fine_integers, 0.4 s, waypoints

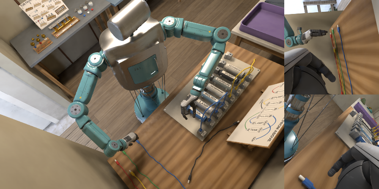R 473 -280 94, 5 2 -100, -34 94 0, 18, tips 15 24 124, 15 70 125, 7 44 74. L 523 100 166, 75 -19 -63, 23 97 -2, 18, tips 15 -24 125, 16 -70 125, 6 -44 74. Base. Camera 795 -135 1147, -50 4 -87, 42 89 -20
47319,-27958,9414,-5314,30410,105,1776,1491,2410,12441,1528,7012,12517,657,4359,7378,52318,10024,16648,2562,22425,-1492,1779,1501,-2402,12470,1551,-7000,12537,625,-4361,7413,0,0,0

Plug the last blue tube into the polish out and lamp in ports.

47041,-28599,8562,-5535,30885,29,1792,1490,2421,12441,1512,6984,12517,654,4365,7394,52338,10011,16707,2562,22418,-1495,1760,1502,-2380,12491,1542,-7043,12543,631,-4329,7368,1,10,0
